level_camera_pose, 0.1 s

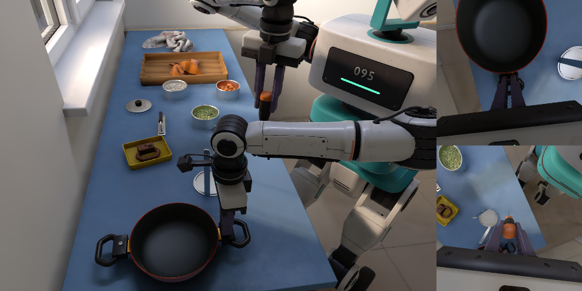R 124 395 656, 0 100 0, 88 0 -47, 28. L 29 588 436, 0 100 0, -17 0 99, 8. Base. Camera 660, 1 63 78, 100 -2 0
R531599414500600500588500453028 L507647359500600500483500599008 B500500500

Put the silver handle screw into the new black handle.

R531599414500600500588500453018 L507647359499600500483500599028
